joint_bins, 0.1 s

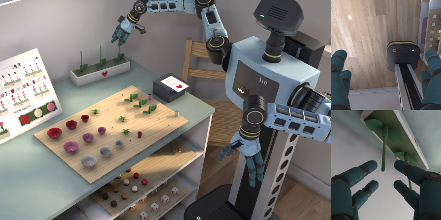R joints 64 130 -86 80 -65 47 74, 182 -793 976, 38 -35 -86, 64 77 -3, 24, tips 19 -20 131, 19 20 131, -19 21 132, -19 -20 132. L joints 124 53 -105 103 -68 98 -42, 447 233 1087, 0 0 -100, 0 -100 0, 112, tips 19 66 131, 19 -66 131, -19 -66 131, -19 66 131. Torso joints 667. Base. Camera 1291 760 2012, -55 -57 -61, -76 64 8

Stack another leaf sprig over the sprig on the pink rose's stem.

128 130 135 134 131 134 123 55 128 128 128 128 128 128 128 128 128 128 128 128 128 128 128 128 128 128 128 255 128 128 128 128 128 128 128 128 128 128 128 128 128 128 128 128
